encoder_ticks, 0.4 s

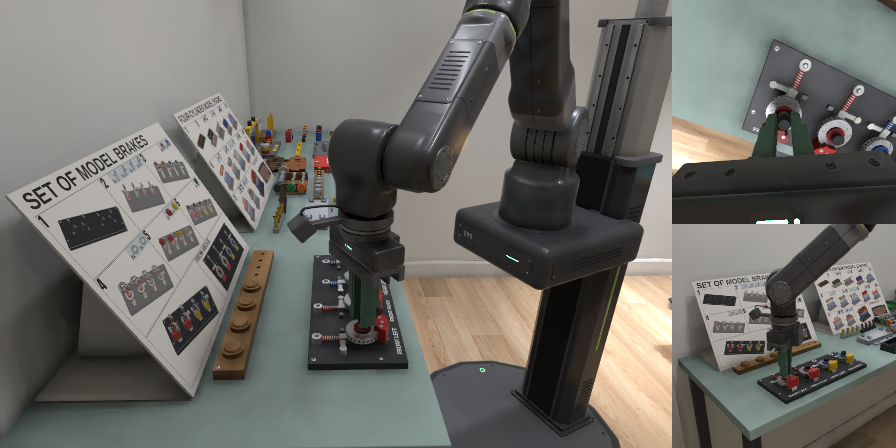R joints -25 48 82 0 50 21, 569 164 59, 0 -1 -100, 7 -100 1, 15. Torso joints 472. Base. Camera 825 612 405, -40 -83 -38, -90 43 0
1764,2599,2982,2044,2612,2291,15,472,0,0,2048

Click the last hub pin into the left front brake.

1767,2603,2983,2050,2604,2285,12,472,0,0,2048
